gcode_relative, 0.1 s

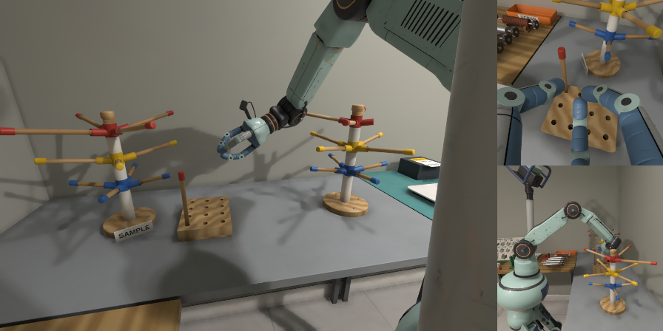R 499 299 228, -19 88 -43, 91 -1 -42, 16, tips 0 -28 147, 8 5 146, -8 5 146. Base. Camera -135 335 401, 93 -16 -33, -18 -98 -2

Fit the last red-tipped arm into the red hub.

G91 G1 X-9.5 Y15.1 Z-18.4 A5.2 B-4.2 C1.6 S16.1
